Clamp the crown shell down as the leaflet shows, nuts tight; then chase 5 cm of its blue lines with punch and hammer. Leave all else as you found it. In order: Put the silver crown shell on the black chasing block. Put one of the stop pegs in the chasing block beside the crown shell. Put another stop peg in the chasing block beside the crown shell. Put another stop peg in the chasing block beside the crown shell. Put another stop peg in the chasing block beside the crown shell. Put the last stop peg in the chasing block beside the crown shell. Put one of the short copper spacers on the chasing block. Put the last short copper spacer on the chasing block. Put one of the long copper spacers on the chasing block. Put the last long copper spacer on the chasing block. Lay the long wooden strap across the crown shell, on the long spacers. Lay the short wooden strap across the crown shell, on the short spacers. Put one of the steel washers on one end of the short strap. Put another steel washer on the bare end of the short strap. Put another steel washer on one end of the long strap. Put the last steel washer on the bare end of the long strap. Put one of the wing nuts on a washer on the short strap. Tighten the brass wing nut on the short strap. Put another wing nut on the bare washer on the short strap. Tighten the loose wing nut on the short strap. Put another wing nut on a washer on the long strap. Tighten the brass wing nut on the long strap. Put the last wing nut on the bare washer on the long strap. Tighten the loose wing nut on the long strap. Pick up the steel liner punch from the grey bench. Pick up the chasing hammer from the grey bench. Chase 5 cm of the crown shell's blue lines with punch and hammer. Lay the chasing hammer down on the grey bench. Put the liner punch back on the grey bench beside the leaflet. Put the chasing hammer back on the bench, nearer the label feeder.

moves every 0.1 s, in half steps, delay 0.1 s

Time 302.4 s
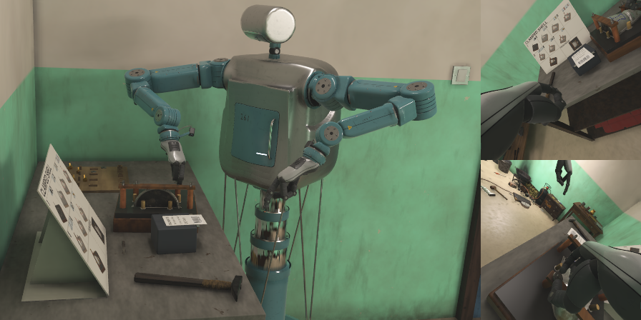C515 R461646719501600501530501405008t518530607i518561608m506545564e416580802 L543635650500600500587500549000t533422595i529390621m505460564e631562677

R500510500
R500510500
hold
R500500500
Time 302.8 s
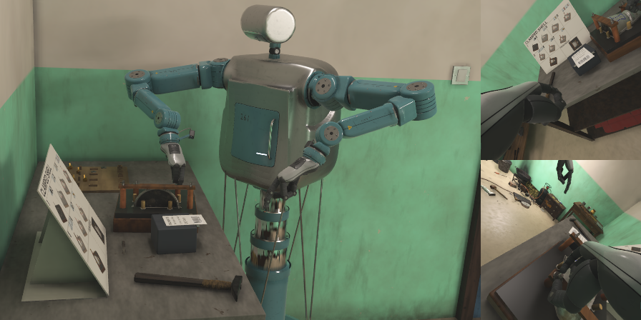C515 R461648719501600501530501405008t518530607i518562608m506545564e416581802 L543635650500600500587500549000t533422595i529390621m505460564e631562677

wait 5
Rt499502499i501495498
Rt499501499i500498499
Rt500499500i500501500
hold
Rt500498500i500502500
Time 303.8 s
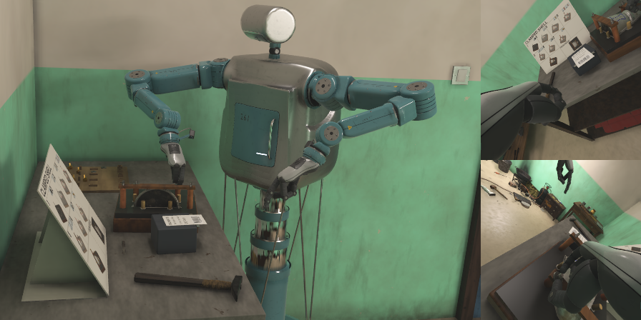C515 R461648719501600501530501405008t518530607i518562608m506545564e416581802 L543635650500600500587500549000t533422595i529390621m505460564e631562677

Rt499494501i499507500m500499504
Rt499494500i499508500m500500506
Rm500500506
Rm500500505
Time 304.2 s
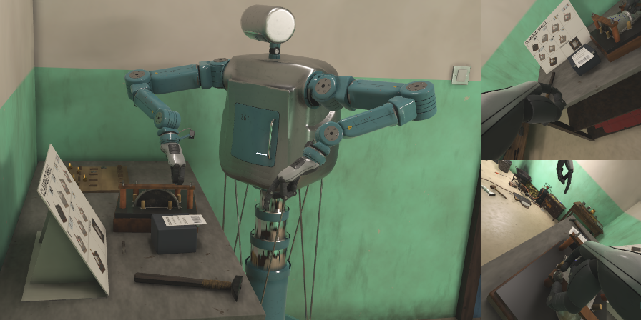C515 R461648719501600501530501405016t517525607i517568608m506544568e416581802 L543635650500600500587500549000t533422595i529390621m505460564e631562677

Rm500499504
hold
hold
R500480500
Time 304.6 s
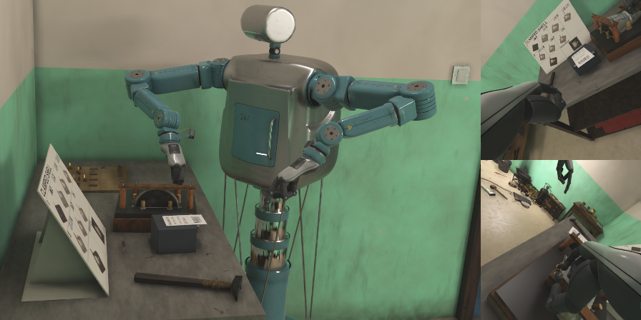C515 R461648719501600501530501405019t517523607i517571608m506543574e416581802 L543635650500600500587500549000t533422595i529390621m505460564e631562677

R497458501
R478442507500506500500
R456440516500514500500
R427464527500524500500
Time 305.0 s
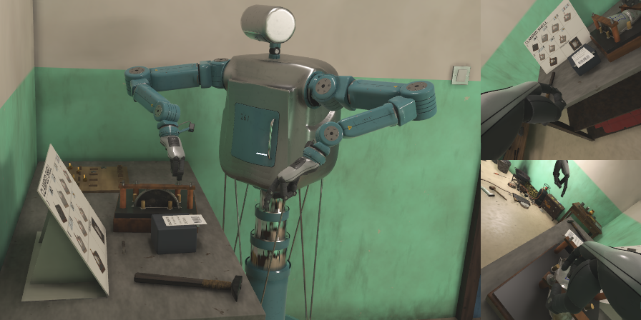C515 R460642719501600501529501404019t517523607i517571608m506543574e415577804 L543635650500600500587500549000t533422595i529390621m505460564e631562677

R408496533500532500500
R396512536500536500500
R396514536500534500500e504494563
R396514536500534500500e506492551
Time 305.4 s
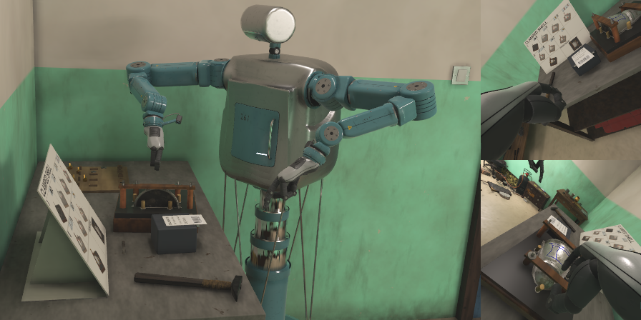C515 R444637725501600501510501401019t517523607i517571608m506543574e415575817 L543635650500600500587500549000t533422595i529390621m505460564e631562677

R396514536502534501500
R398516537502534501500
R398514537499534502500
R398514538499536502500
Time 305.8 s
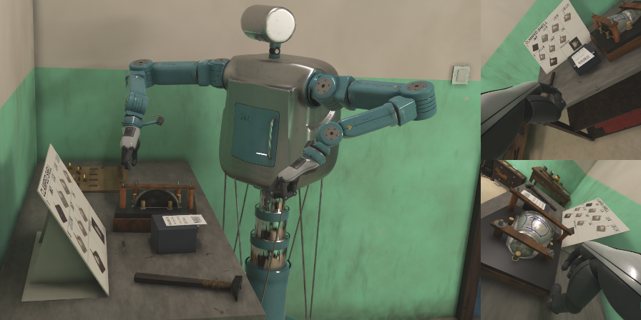C515 R419640734502600501482501402019t517523607i517571608m506543574e416574827 L543635650500600500587500549000t533422595i529390621m505460564e631562677

R398514538500536500500
R400514539500536500500
R403514540499536502500
R410516545501538503500e502498507
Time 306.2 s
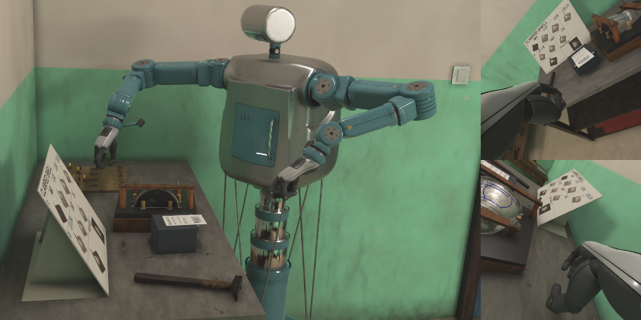C515 R397643742502600500457501410019t517523607i517571608m506543574e417575833 L543635650500600500587500549000t533422595i529390621m505460564e631562677

R418514548501538503500
R427514546499538502500
R434516549500538500500
R442514552500538500500
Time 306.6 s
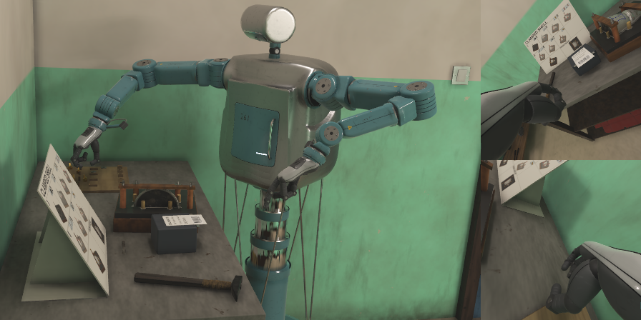C515 R379646751501600500434501425019t517523607i517571608m506543574e418575835 L543635650500600500587500549000t533422595i529390621m505460564e631562677

R449514554501538503500
R459516556501538503500
R468516556500538500500
R475516559500538500500
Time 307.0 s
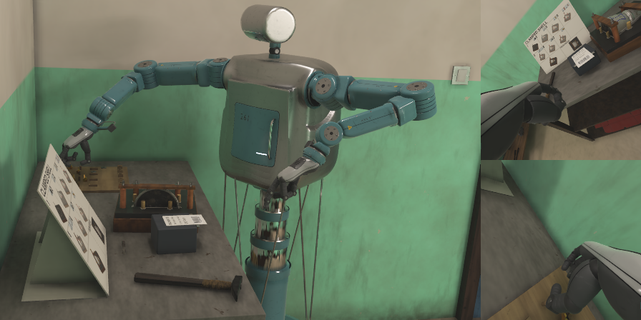C515 R369649761501600500417501444019t517523607i517571608m506543574e419576838 L543635650500600500587500549000t533422595i529390621m505460564e631562677

R481514559499538502500
R490514560502538501500
R495516562502538501500
R503516565500538500500
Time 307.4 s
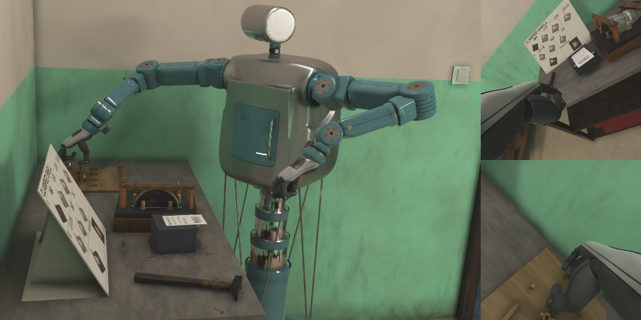C515 R364653775501600499404501472019t517523607i517571608m506543574e421576842 L543635650500600500587500549000t533422595i529390621m505460564e631562677

R509516567500538500500
R513514566500536500500
R516514565502536501500
R515516567502538501500
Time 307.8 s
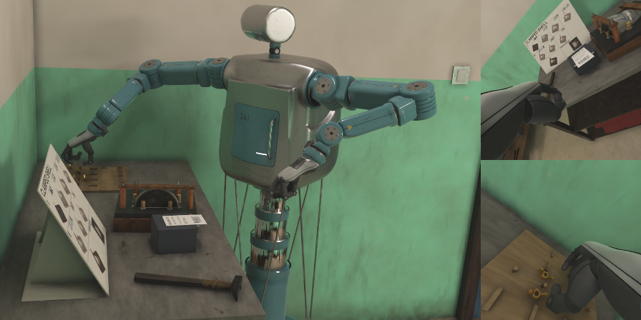C515 R365656789500600499400500500019t517523607i517571608m506543574e423576847 L543635650500600500587500549000t533422595i529390621m505460564e631562677

R517516567500538500500
R517516567500538500500
R516516565501538498500
R514518562501536498500
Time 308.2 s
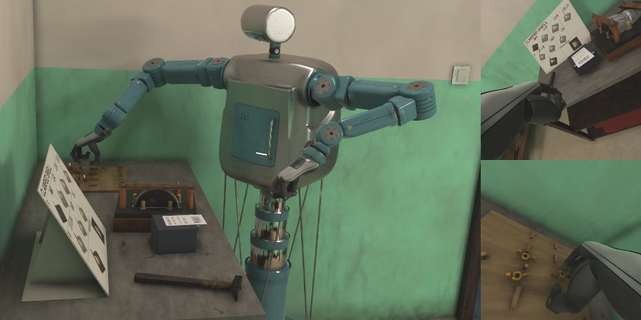C515 R369659804500600499404500528019t517523607i517571608m506543574e426575852 L543635650500600500587500549000t533422595i529390621m505460564e631562677

R513522560502534501500
R511530542502524501500
R505534521500512500500
R502524507
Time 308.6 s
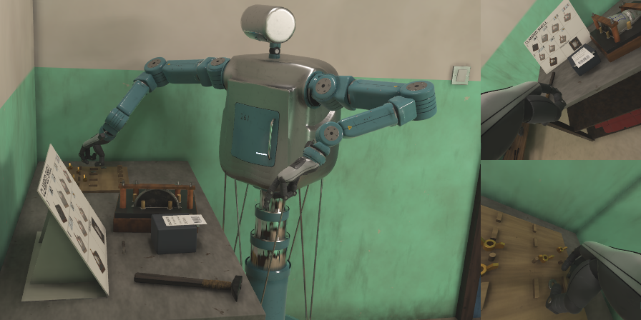C515 R371664816500600500413500549019t517523607i517571608m506543574e427575854 L543635650500600500587500549000t533422595i529390621m505460564e631562677

hold
hold
hold
R500502500
R500508500
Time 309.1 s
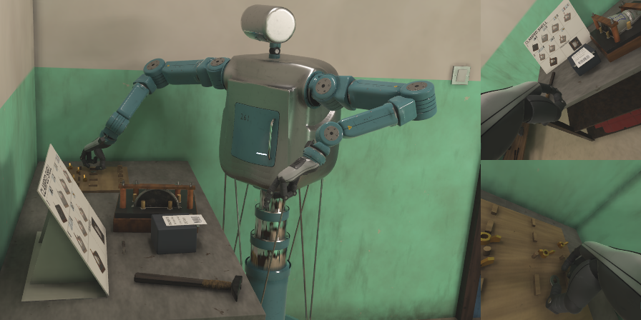C515 R372667817500600500414500551019t517523607i517571608m506543574e427576853 L543635650500600500587500549000t533422595i529390621m505460564e631562677

R502512501
R503512499503500499500
R503510499
R502508501
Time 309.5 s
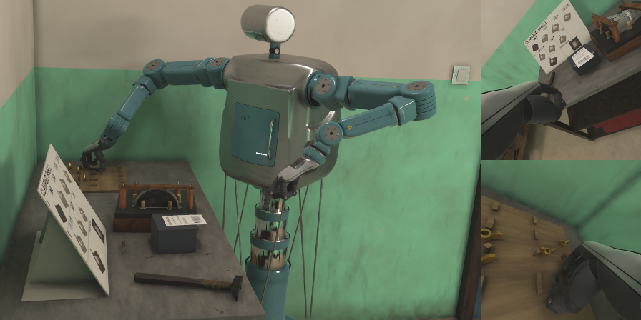C515 R372669817500600500414500551019t517523607i517571608m506543574e426577853 L543635650500600500587500549000t533422595i529390621m505460564e631562677

R501506503
R500506500e496496494
R500508500
R500500500
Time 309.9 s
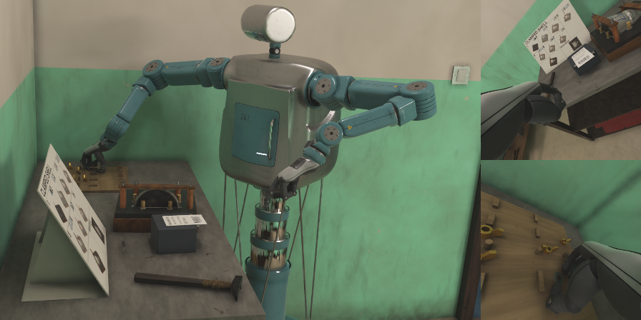C515 R372670817500600501414500551019t517523607i517570607m506543574e426577852 L543635650500600500587500549000t533422595i529390621m505460564e631562677

hold
hold
hold
hold
hold
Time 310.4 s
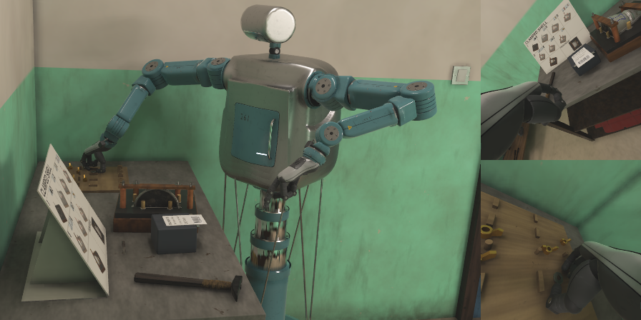C515 R372670817500600501414500551018t517523607i517570608m506543574e426577852 L543635650500600500587500549000t533422595i529390621m505460564e631562677

Rt500504499i500496500
Rt501505499i501495500
Rt501505500i501495500
Ri501495500
Ri500495500
Rt500501500i500495500
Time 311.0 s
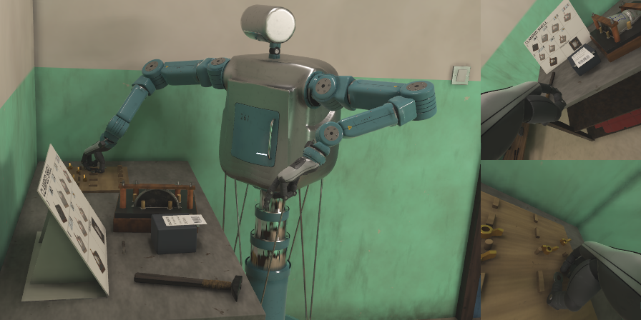C515 R372670817500600501414500551011t517528606i518565608m506543574e426577852 L543635650500600500587500549000t533422595i529390621m505460564e631562677

Rt500502500i500495500
Rt500501500i500500501
R500502500t500501499i500499499
Rt500503498i501497498m500500497
hold
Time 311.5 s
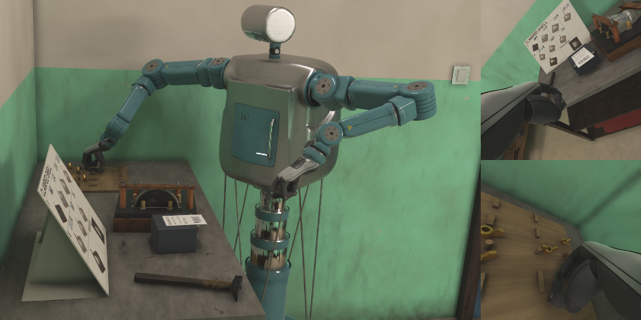C515 R372670817500600501414500551008t518530607i518561608m506543574e426577852 L543635650500600500587500549000t533422595i529390621m505460564e631562677

R500502500t500503498i501495498m500500497
Rm500500497
Rm500500497
Rm500500497
hold
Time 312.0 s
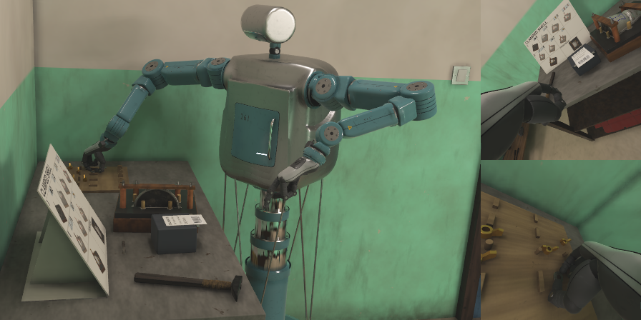C515 R372670817500600501414500551007t518530607i518562608m506543569e426577852 L543635650500600500587500549000t533422595i529390621m505460564e631562677

Rm500500497
hold
hold
R500482500m500501499
R500462494500498500500
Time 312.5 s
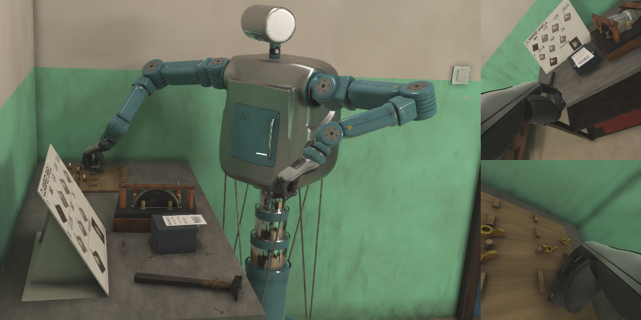C515 R372670817500600501414500551007t518530607i518562608m506543565e426577852 L543635650500600500587500549000t533422595i529390621m505460564e631562677

R503446473500492500500
R508440446500482500500
R512452422500474500500
R512466405500470500500
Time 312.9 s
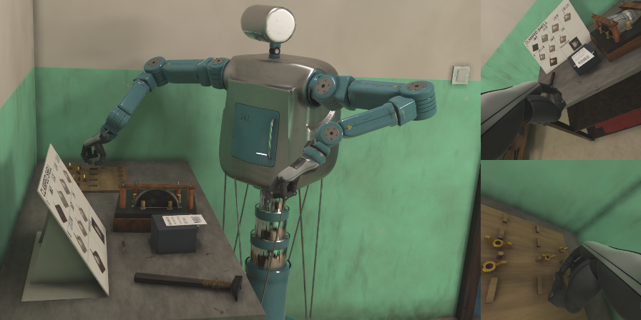C515 R373660811500600501411500545008t518531607i518562608m506544564e427574854 L543635650500600500587500549000t533422595i529390621m505460564e631562677

R514476399500468500500
R515476397500466500500
R515476397500466500500
R517476396498466499500
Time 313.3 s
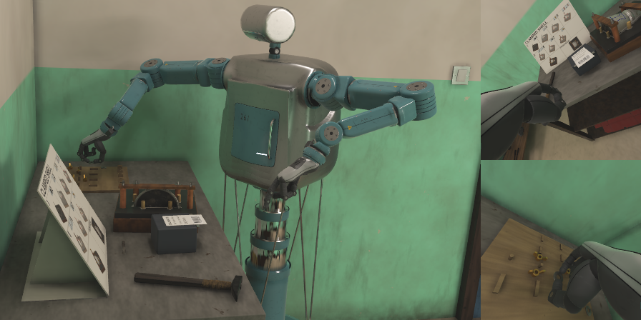C515 R376654790500600501403499523008t518531607i518562608m506544564e423576848 L543635650500600500587500549000t533422595i529390621m505460564e631562677

R519476397498466499500e478500448
R520476399500466500500
R524476400500466500500
R528476402498468499500
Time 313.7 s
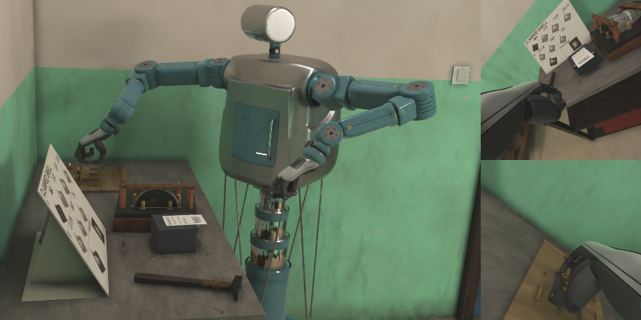C515 R380649768500600501400500498008t518531607i518562608m506544564e419576837 L543635650500600500587500549000t533422595i529390621m505460564e631562677

R532476401498468499500
R536476402500466500500
R538476403500466500500
R541476406498468499500e491494440
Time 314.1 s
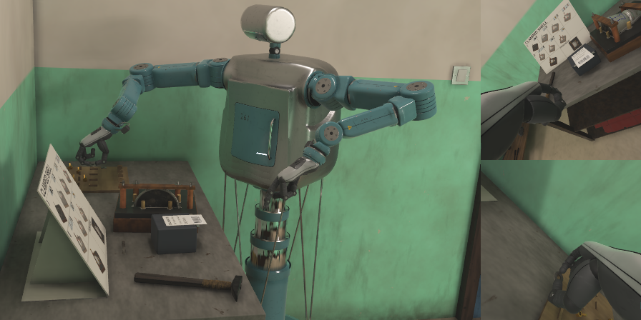C515 R387644747500600501404500474008t518531607i518562608m506544564e416578825 L543635650500600500587500549000t533422595i529390621m505460564e631562677

R545476408498468499500e494490439
R549478409500468500500e496494437
R553478410500468500500e500494434
R554476413500468500500
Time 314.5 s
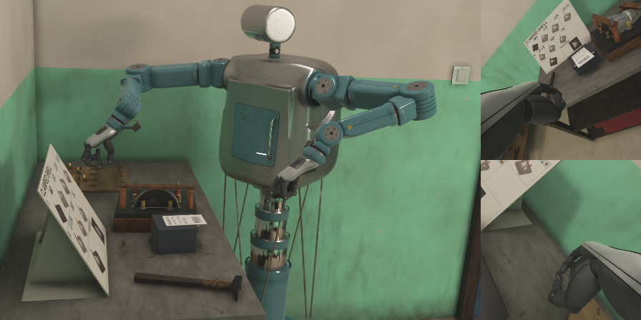C515 R395639730500600500411500454008t518531607i518562608m506544564e415576812 L543635650500600500587500549000t533422595i529390621m505460564e631562677

R556476413498468499500
R556478413498468499500
R556478413499470502500
R556478412500470500500e517488426
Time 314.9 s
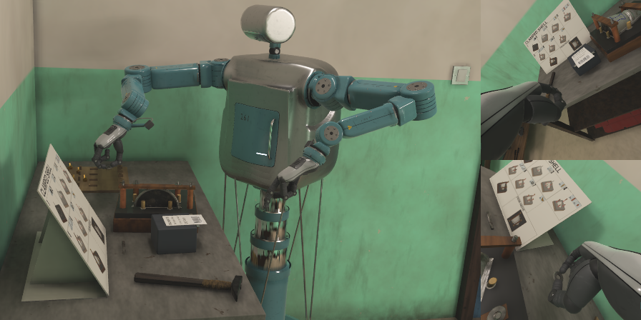C515 R408634709500600500426500432008t518531606i518562608m506544564e416575798 L543635650500600500587500549000t533422595i529390621m505460564e631562677

R553480415498470499500
R548486424498472499500
R533506448500480500500
R517524474500490500500
